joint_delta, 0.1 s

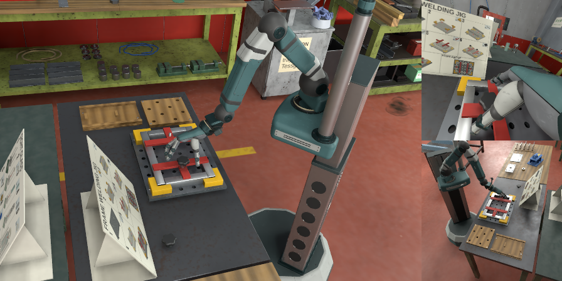R joints -51 38 126 -33 38, 375 441 110, -10 47 -88, 93 36 9, 96, tips 16 -12 123, 24 102 126, 6 106 125. Torso joints 696. Base. Camera -226 1548 1196, 32 -72 -61, -87 -48 10

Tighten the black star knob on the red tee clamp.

R491494487514381499t500500500i500504499m500501500 B500500500
